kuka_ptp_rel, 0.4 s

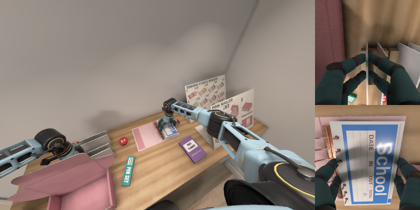R joints 58 30 -74 54 -110 72 -73, 564 -253 820, 0 5 -100, 9 -100 -5, 100, tips 19 -57 132, 19 59 132, -19 58 132, -19 -58 132. L joints 81 61 -103 105 -100 71 56, 444 276 909, 0 0 -100, 99 17 0, 0, tips 19 6 131, 19 -8 130, -19 -8 131, -19 7 130. Torso joints 777. Base. Camera 133 -27 1483, 69 -24 -68, -33 -94 0

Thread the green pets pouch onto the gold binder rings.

R: PTP_REL {A1 -0.07, A2 0.01, A3 0.01, A4 -0.19, A5 0.03, A6 -0.12, A7 -0.19}
R: GRIP(111.7)
R: SET_thumb({thumb_x 0.0, thumb_y -19.1, thumb_z -2.8})
R: SET_index({index_x 0.0, index_y 25.2, index_z -4.4})
R: SET_middle({middle_x 0.0, middle_y 24.2, middle_z -4.3})
R: SET_ring({ring_x 0.0, ring_y -23.6, ring_z -4.1})
L: PTP_REL {A1 4.60, A2 2.47, A3 3.31, A4 3.76, A5 3.72, A6 6.65, A7 -0.04}
